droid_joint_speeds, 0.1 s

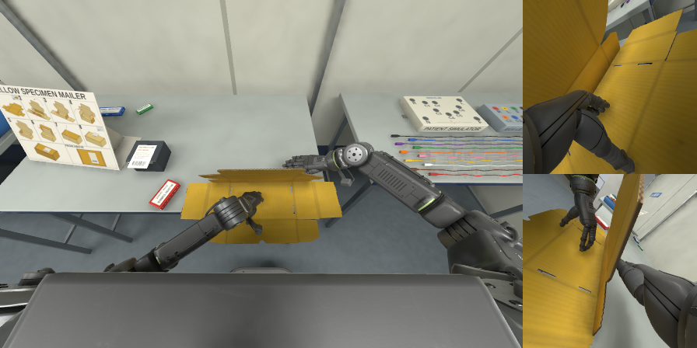R joints 32 50 -49 99 86 -54 -47, 467 -162 848, 3 11 -99, 29 95 11, 24, tips 44 88 62, 22 121 81, 3 129 86, -15 122 82, -34 104 70. L joints 7 25 -52 121 3 -73 32, 357 25 796, -3 1 -100, -89 46 3, 81, tips 13 11 103, 18 -89 104, 3 -90 106, -11 -90 102, -24 -88 86. Torso joints 757. Base. Head 0 57. Camera 120 0 1413, 54 0 -84, 0 -100 0

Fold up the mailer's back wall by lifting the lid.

[-0.13, 0.07, -0.01, 0.11, -0.05, 0.10, 0.02, 0.68, 0.013, -0.004, 0.001, 0.000, 0.000, 0.000, 0.000, 0.000, 0.000, 0.000, 0.000, 0.000, 0.000, 0.000, 0.000, 0.00, 0.00, 0.00, 0.00, 0.00, 0.00, 0.00, 0.00, 0.000, 0.000, 0.000, 0.000, 0.000, 0.000, 0.000, 0.000, 0.000, 0.000, 0.000, 0.000, 0.000, 0.000, 0.000, 0.000, 0.000, 0.000, 0.00, 0.00, 0.00]
